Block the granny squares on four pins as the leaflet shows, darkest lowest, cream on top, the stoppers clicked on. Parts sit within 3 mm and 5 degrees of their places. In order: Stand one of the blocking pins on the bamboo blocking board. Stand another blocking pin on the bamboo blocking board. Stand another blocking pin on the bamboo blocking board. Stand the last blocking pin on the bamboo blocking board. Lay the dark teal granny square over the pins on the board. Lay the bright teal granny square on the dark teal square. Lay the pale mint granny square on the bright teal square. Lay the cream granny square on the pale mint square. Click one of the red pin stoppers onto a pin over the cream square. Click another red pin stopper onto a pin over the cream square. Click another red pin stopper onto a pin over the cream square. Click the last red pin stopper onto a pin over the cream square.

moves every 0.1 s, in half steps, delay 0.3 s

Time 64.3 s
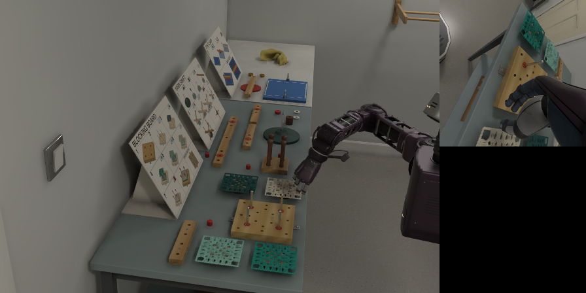C527 R574724631489588547450536421019t513523604i520555605m505555605r492534556l482533550e634680677

R494494538529428487500e506436498
R494494538525426487500e504426494
R494490538521430487500e508446496
R494492534519432487500e504470496
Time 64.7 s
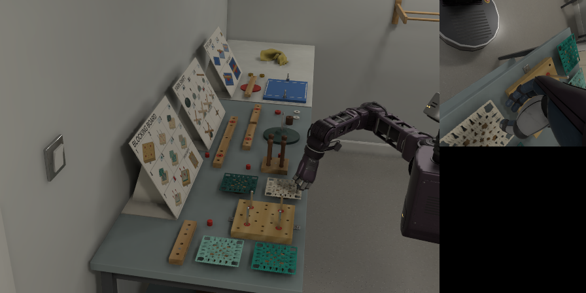C527 R572724639472578555489555417019t513523604i520555605m505555605r492534556l482533550e634679677

R494490534515436489500e506470496
R495488530513438489500e506472496
R497488526510442490500e506476496
R499490522508448490500e510478498
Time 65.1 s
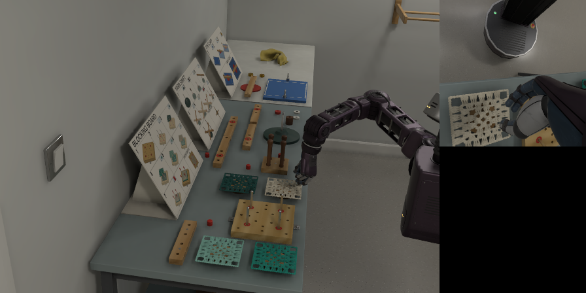C527 R570722648450573547538567436019t513523604i520555605m505555605r492534556l482533550e635667676

R499490520506454492500e510480498
R499490518504460494500e508484498
R501490514504466494500e508484498
R501492512502472496500e506488498
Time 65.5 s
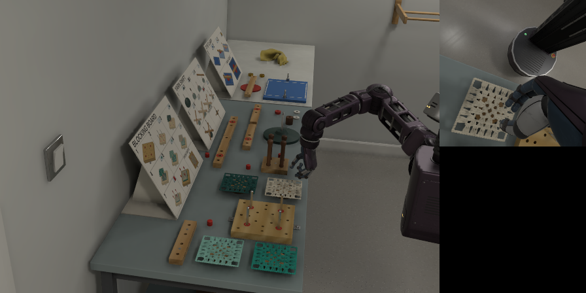C527 R569721653440574531562567460019t513523604i520555605m505555605r492534556l482533550e637662675

R500494508502478496500e504490498
R500496506502484498500e506494500
hold
R500498500500498500500
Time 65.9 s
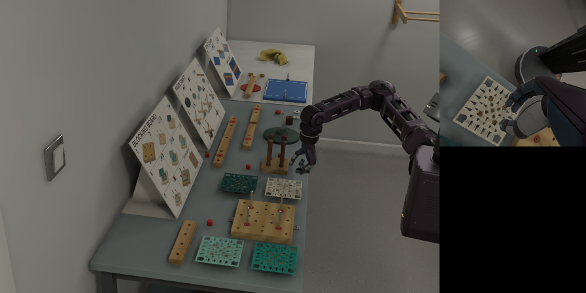C527 R569719656437576514574565482019t513523604i520555605m505555605r492534556l482533550e638658675

hold
hold
hold
hold
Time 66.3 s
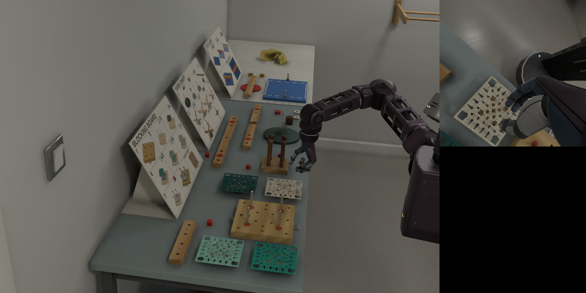C527 R569718657437577510576564488019t513523604i520555605m505555605r492534556l482533550e639658675

R502498498
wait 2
R498498498t500499500i500502500m500501500
R486502499t500487500i500513500m500513500
R468508502t500480500i500520500m500520500
R446516505
R425520510
R411524512e424512466
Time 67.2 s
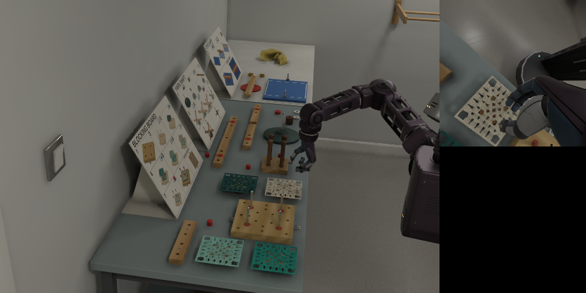C527 R568718658437577510576564487026t513521604i520559605m505559605r492534556l482533550e638658675

R405526513e420518460
R409524512502498502500e422522456
R419522510
R440516507
